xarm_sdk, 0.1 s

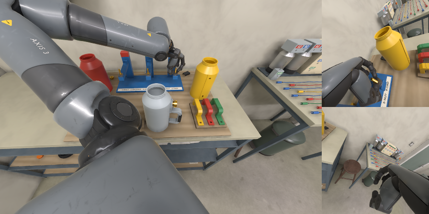R 588 -345 281, 0 -1 -100, 91 42 0, 7, tips 17 30 107, 25 63 109, 6 44 75, -13 40 66. L 456 423 160, 0 0 -100, -98 -17 0, 8, tips 17 -28 108, 25 -61 109, 6 -44 65, -13 -42 58. Base. Head 53 50. Camera 96 62 478, 38 52 -76, 80 -60 0
right.set_servo_cartesian([587.5, -344.7, 280.8, -179.8, 0.3, 114.9])
right.set_gripper_position(62)
right.move_thumb(17.1, 29.7, 107.5)
right.move_index(25.4, 63.0, 109.2)
right.move_middle(5.6, 43.5, 74.6)
right.move_ring(-13.1, 40.3, 66.3)
left.set_servo_cartesian([456.2, 422.6, 160.0, -179.9, 0.0, -79.9])
left.set_gripper_position(72)
left.move_thumb(17.5, -28.1, 107.9)
left.move_index(25.3, -61.3, 109.0)
left.move_middle(5.6, -44.1, 65.5)
left.move_ring(-13.4, -41.9, 58.1)
base.move(0.0, 0.0, 0.0)
head.move(53.4, 49.8)

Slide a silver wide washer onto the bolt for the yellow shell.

right.set_servo_cartesian([587.5, -344.9, 280.6, -179.8, 0.3, 114.9])
right.set_gripper_position(61)
right.move_thumb(17.8, 29.2, 107.6)
right.move_index(25.7, 63.6, 109.2)
right.move_middle(5.6, 43.7, 74.3)
right.move_ring(-13.3, 40.2, 65.8)
left.set_servo_cartesian([456.2, 422.6, 160.2, -179.9, 0.0, -79.9])
left.set_gripper_position(75)
left.move_thumb(17.5, -27.1, 107.9)
left.move_index(25.3, -62.3, 109.0)
left.move_middle(5.6, -44.1, 65.8)
left.move_ring(-13.2, -41.1, 58.7)
